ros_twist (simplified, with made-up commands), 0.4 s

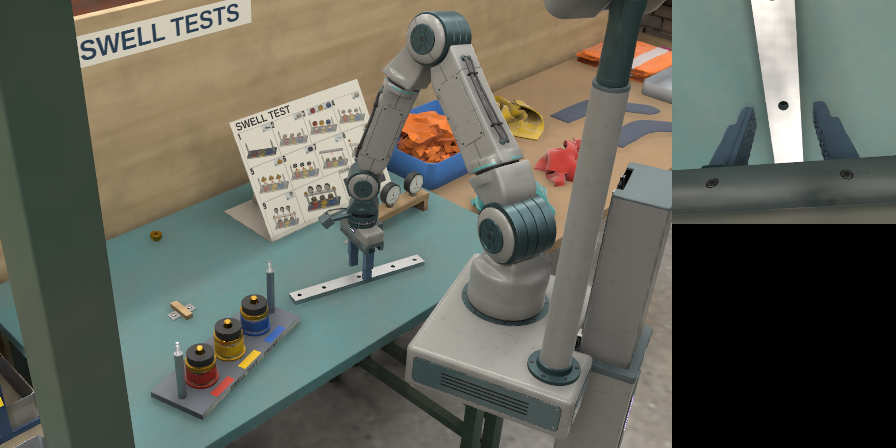R 419 -107 877, 0 0 -100, 84 -55 1, 50. Base. Camera -254 1326 1967, 39 -76 -53, -88 -47 2

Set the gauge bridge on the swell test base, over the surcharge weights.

twist: {linear: {x: 0.001, y: 0.001, z: -0.045}, angular: {x: 0.00, y: 0.00, z: 0.00}}
gripper: {position: 0.050}
cmd_vel: {linear: {x: 0.000, y: 0.000}, angular: {z: 0.000}}
